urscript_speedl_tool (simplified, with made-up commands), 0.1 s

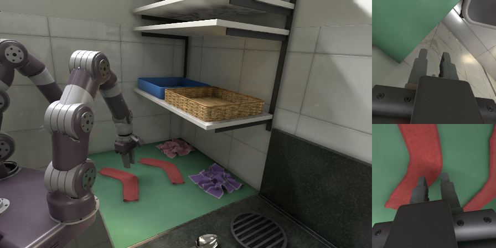R -218 494 865, 6 99 13, 41 -14 90, 24. L -481 497 932, 5 99 12, -41 13 -90, 24. Base. Camera 1415, 2 33 95, 100 -6 0

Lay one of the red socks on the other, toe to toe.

right: speedl(in_tool([0.000, 0.000, 0.000, 0.00, 0.00, 0.00]), a=5)
right: rq_move(189)
left: speedl(in_tool([0.000, 0.000, 0.000, 0.00, 0.00, 0.00]), a=5)
left: rq_move(190)
set_base([0.025, 0.051, -0.33])
